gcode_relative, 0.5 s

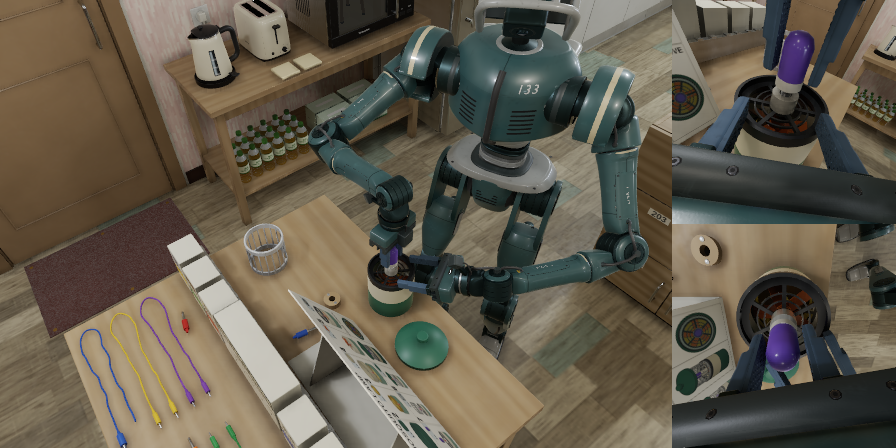R 454 -90 975, 0 -1 -100, -98 18 0, 38. L 449 -46 938, 12 -96 -25, -99 -12 0, 71. Base. Camera 1156 267 1944, -55 -40 -73, -53 84 -6

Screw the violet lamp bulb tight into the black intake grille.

T1 G91 G1 X0.0 Y-0.1 Z0.0 A0.5 B0.5 C23.8 S42.3
T2 G91 G1 X0.0 Y0.0 Z0.0 A0.0 B0.0 C0.0 S70.8
